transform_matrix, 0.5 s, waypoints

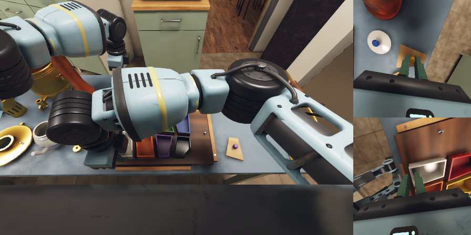R 328 166 797, -1 0 -100, 100 1 -1, 16. L 684 248 780, -2 19 -98, 100 8 0, 14. Base. Head 0 58. Camera 212 0 1198, 52 0 -85, 0 -100 0
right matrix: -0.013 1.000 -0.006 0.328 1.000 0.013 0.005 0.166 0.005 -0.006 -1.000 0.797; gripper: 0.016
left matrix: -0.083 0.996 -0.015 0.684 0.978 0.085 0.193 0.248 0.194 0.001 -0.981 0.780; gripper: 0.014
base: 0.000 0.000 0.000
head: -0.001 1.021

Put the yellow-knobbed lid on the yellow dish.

right matrix: 0.413 0.911 -0.001 0.412 0.911 -0.413 0.003 0.082 0.003 -0.003 -1.000 0.820; gripper: 0.032
left matrix: 0.555 0.825 0.107 0.663 0.809 -0.565 0.160 0.234 0.192 -0.002 -0.981 0.846; gripper: 0.000
head: -0.002 1.020
